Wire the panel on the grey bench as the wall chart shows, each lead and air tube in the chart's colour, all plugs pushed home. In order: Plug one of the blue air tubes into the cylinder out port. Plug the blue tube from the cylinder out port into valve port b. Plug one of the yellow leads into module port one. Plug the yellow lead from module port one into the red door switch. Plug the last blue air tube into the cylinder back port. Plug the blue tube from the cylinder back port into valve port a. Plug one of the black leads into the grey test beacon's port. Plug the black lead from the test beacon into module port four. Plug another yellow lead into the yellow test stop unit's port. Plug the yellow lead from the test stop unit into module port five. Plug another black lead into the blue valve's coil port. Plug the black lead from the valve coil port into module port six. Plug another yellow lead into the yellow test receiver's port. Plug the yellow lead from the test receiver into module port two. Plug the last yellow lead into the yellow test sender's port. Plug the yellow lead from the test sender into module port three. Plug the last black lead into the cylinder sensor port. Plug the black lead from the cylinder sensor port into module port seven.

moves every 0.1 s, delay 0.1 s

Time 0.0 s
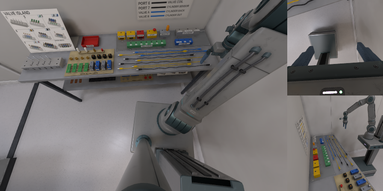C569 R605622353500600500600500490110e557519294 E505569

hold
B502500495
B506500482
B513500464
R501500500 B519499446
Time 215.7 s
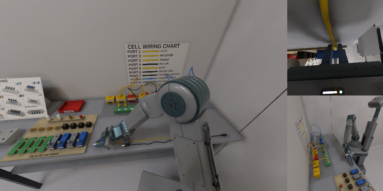C538 R432640321420559491511501401013e524535298 E514537

R501475512508492495500
R501476516511490494500
R501477520513488494500
R501479524513488494500
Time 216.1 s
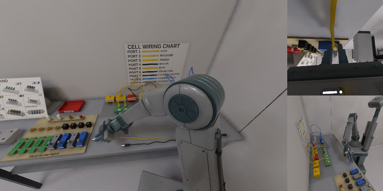C538 R432630326425565490522510403013e526531292 E514537

R502480525513488494500
R502480525513488493500
R501480525514487493500
R501481526514487494500
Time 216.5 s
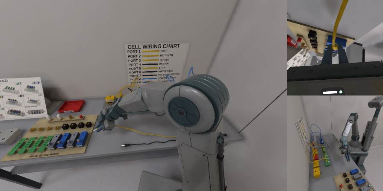C538 R433622336433573490540525412013e526531290 E514537

R501482527513487494500
R502481527513488494500
R502482527513488493500
R502482528514487493500
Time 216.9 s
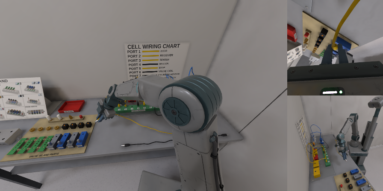C538 R434614347441581493558536427013e523532291 E514537

R501483529514487493500
R501483529513488493500
R501483527513488493500
R501483528514487494500
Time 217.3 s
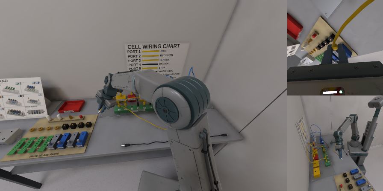C538 R434607358451587500574542447013e520534295 E514537

R502483528514487494500
R502483529514487494500
R501485529514488494500
R501488529514488494500
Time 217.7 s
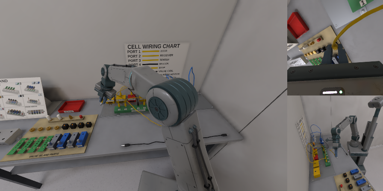C538 R435600370458590508585543470013e517538299 E514537

R501494530513487493500
R500497532513487493500
R500501533513488493500
R500502532513488493500
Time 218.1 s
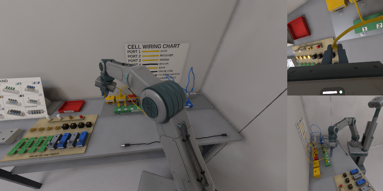C538 R435597383464592518592538494013e513542304 E514537

R500502532514488493500
R500502532514488494500
R499503532514488494500
R499505531513488494500
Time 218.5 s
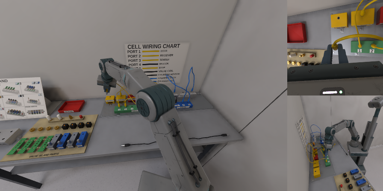C538 R435598396469590530595527517013e509548310 E514537

R496510528513487494500
R494513525513487494500
R491518523513488494500
R489523521513489494500
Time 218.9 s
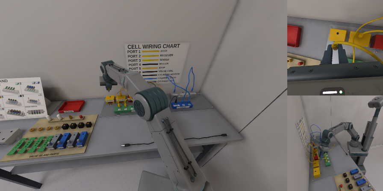C538 R434601408470586540592514538013e506554315 E514537

R488528520511491496500
R489529519508494497500
R490529517504497499500
R491525514502498500500
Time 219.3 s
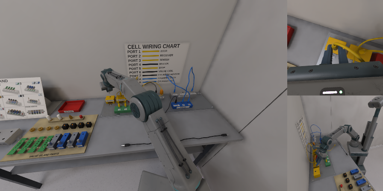C538 R429612416470582549586502550013e502561319 E514537

R495518509501499500500
R498511504
hold
R500501500
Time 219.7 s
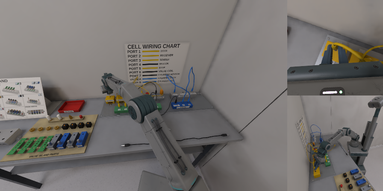C538 R427620420469581550585500552013e500567322 E514537

hold
hold
hold
R501502499
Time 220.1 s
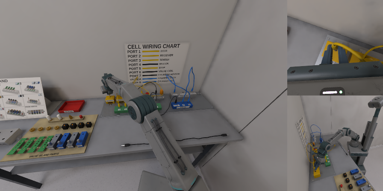C538 R426621421469581550586500552013e499568322 E514537

R501504499
R501506499
R501505500
R501506500
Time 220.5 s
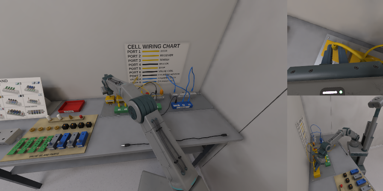C538 R427623420469581550585500552013e500567322 E514537

R501506500
R500506499
R500505500
R500506500
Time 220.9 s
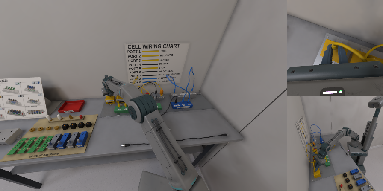C538 R427625420469581550586500552013e500567322 E514537

R500508500
R500509500
R500510500
R500512500
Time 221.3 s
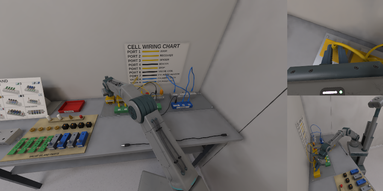C538 R427626420469580551585500552013e499567323 E514537

R500514500
R500515500
R500516500
R500516500
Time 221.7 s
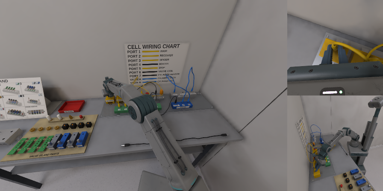C538 R427627421469580551585500552013e499567323 E514537

R500519500
R500521500
R499502501499500500500
R500502501498500499500
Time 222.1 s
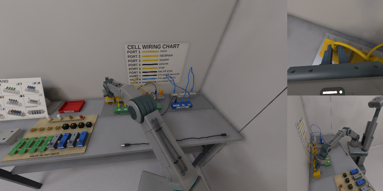C537 R426627421468579552586500552013e499567323 E514537

hold
hold
hold
hold
R500501500499500499500
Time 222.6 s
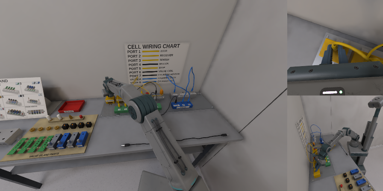C538 R427627420469580551586500552013e500567322 E514537

R500500500
R501499500
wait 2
R501499500500500500510
R501499500500500500509
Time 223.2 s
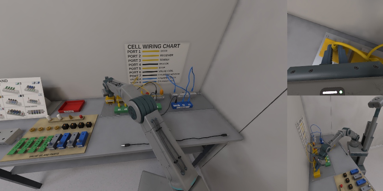C538 R427627420469581550585500552013e500567322 E514537

hold
hold
R501498498
R502493495
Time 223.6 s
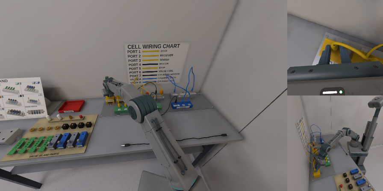C538 R427627420469581550586500552022e500567322 E514537

R505484490
R509475485499500499500
R513467480497499497500
R516461475494499495500
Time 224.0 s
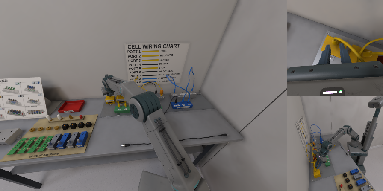C538 R430619416470581550585500552022e502562319 E514537

R517457473491498493500
R517455473489497491500
R516457475488497489500
R514458477487497488500
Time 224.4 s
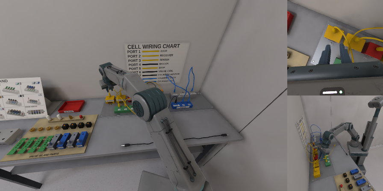C538 R436602405477590538584498555022e505554314 E514537

R514463478487496488500
R516472478488496489500
R518480475489497489500
R522488472489498490500
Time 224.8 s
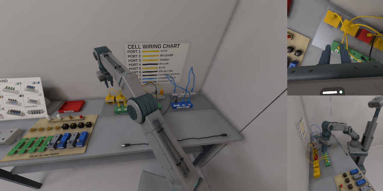C538 R442587396490597522580494560022e499563319 E514537

R524496470489498490500
R531500467488497489500
R534506467487496488500
R537514471486497488500
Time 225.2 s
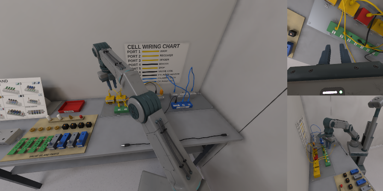C538 R453586384504600506577492564022e501559316 E514537

R541519476487497488500
R542525482487497488500
R543529487486496488500e517493503
R544530489486496488500
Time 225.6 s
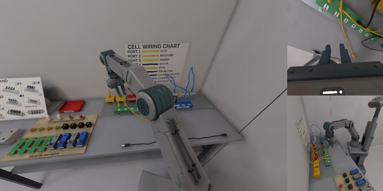C538 R469594374521597489572492569022e509549312 E514537

R544531490487496487500
R543531489487497487500
R544530489487497488500
R545529490487497488500
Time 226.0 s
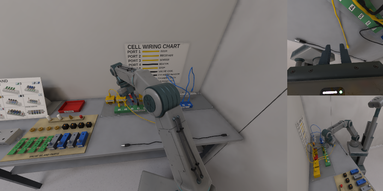C538 R488607370539588472567494574022e515549314 E514537

R546527490487496488500
R545526490486496488500
R545525489487497488500
R541525490488497488500
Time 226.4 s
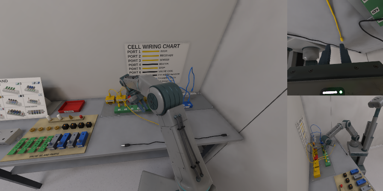C538 R506619365554574459563497578022e518550317 E514537

R533525492490497490500
R523522495492498493500
R512517497495499495500
R505511499
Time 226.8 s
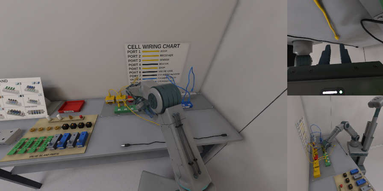C538 R519628362564560452560500580022e519553321 E514537

hold
hold
hold
R500500500
hold
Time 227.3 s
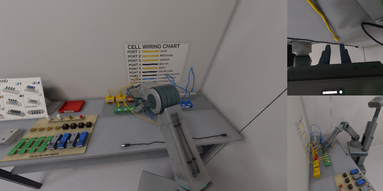C538 R519630362565559452560500580022e519555322 E514537

R503501498500499500500
R509503494500497500500
R517505488500496500500
R526507483500494500500
R531509480500493500500
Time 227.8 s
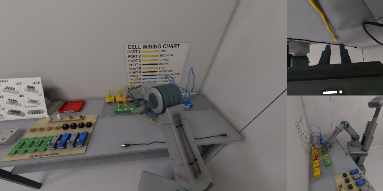C538 R523632360567559454557500582022e520552320 E514537

R533510479500493500500
R529510481500493500500
R524512485500494500500
R516513490500496500500
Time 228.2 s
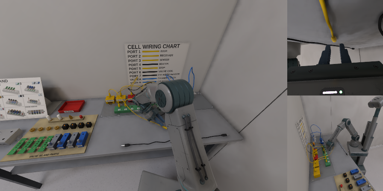C538 R535636352571559461548500588022e525545314 E514537

R508513495
R502511498
R500508500
R499505500
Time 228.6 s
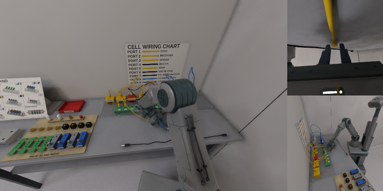C538 R540641349572558463545500589022e526545314 E514537

hold
hold
R500501500500500500478
R500500500
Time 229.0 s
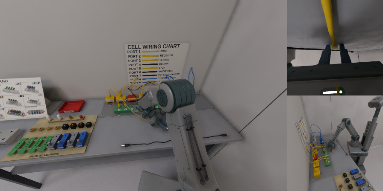C538 R540642349572558463545500589022e525546315 E514537

hold
hold
R500498500501500501500
R500493500
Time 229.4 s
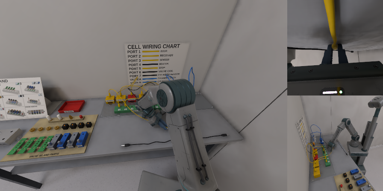C538 R540642349572558463545500589013e525546315 E514537

R498487500502502502500
R495480502505503504500
R491476504508505506500
R485474506511506508500
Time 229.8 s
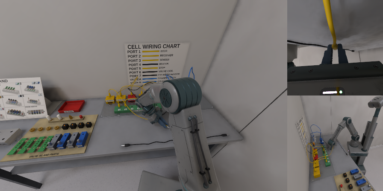C538 R538636349569563465548497588013e527542311 E514537

R479476509512508509500
R475477511513509509500
R473479512514509510500
R471480512515508510500
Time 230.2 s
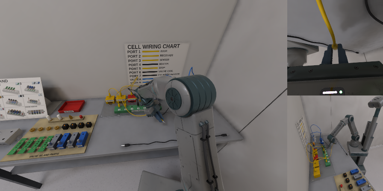C538 R529626353556577470558489580013e529537303 E514537

R471480511515508510500
R471481512514509510500
R471481512514509510500
R470482512514508510500
